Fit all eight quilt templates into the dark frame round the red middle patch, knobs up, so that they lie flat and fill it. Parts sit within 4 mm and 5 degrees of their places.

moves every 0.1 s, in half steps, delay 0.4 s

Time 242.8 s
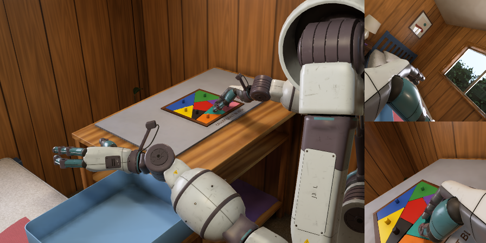C529 R532707663424566502508506599004t521540653i524573655m509556579e679675596 L425657505433519572574516565119t521514652i530370654m506370654e564682410

R502468500t500497500m500499509e505490514
R502458500i500502500m499501505e507488519
R504450496m499501504e509486519
R509444491m500500503e515486517
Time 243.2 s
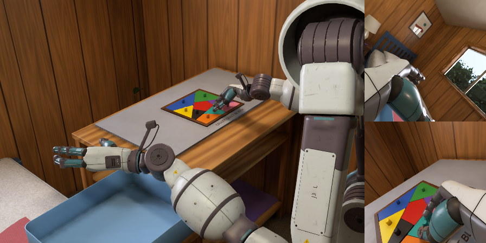C529 R532704663424565502508506599018t521531653i523584655m509555585e679675597 L425657505433519572574516565119t521514652i530370654m506370654e564682410

R526440474500498500500m500500502e534480507
R546442457502498502500m500500502e555476492
R558442448502496502500m500500502
R563450445502496502500
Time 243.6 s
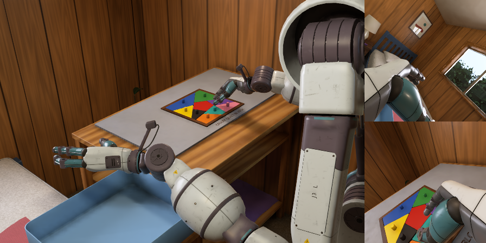C529 R533694663424565502508506599020t521531653i523586655m508555590e681672601 L425657505433518572574516565119t521514652i530370654m506370654e564682410

R558454448502496502500m500499501
R552462452e560470475
R537472465500498502500
R524482478500498502500
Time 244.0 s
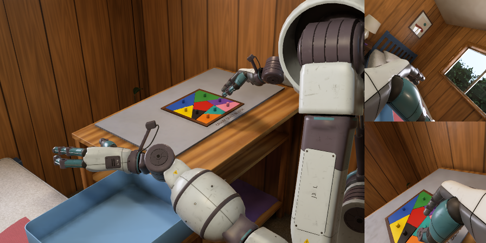C529 R542683654424565501506505600019t521531653i523586655m509555592e691668599 L425657505433519572575516565119t521514652i530370654m506370654e564682410

R513494489500498500500
hold
R500500500
hold
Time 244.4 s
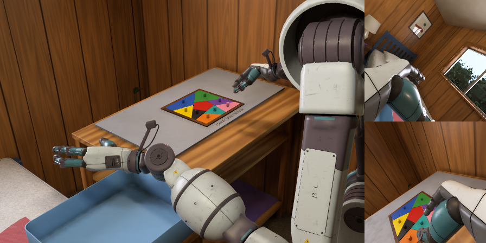C529 R552676645423564501505505600019t521531653i523586655m509554593e703663593 L425657505433518572575516565119t521514652i530370654m506370654e564682410

hold
hold
hold
hold
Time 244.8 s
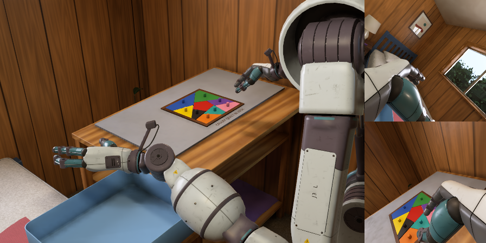C529 R553675644423564500504504600019t521531653i523586655m509554593e705662593 L425657505433519572574516565119t521514652i530370654m506370654e564682410

hold
hold
hold
hold
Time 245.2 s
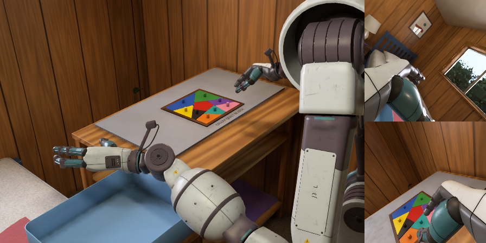C529 R553675644423564500504504600019t521531653i523586655m509554593e705662593 L425657505433519572574516565119t521514652i530370654m506370654e564682410

hold
hold
hold
hold
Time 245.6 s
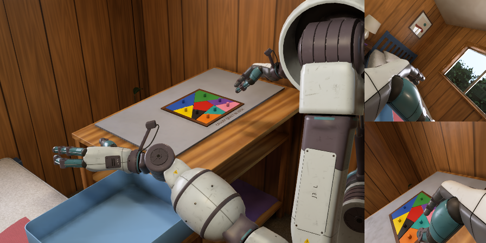C529 R553675644423564500504504600019t521531653i523586655m509554593e705662593 L425657505433519572574516565119t521514652i530370654m506370654e564682410

done
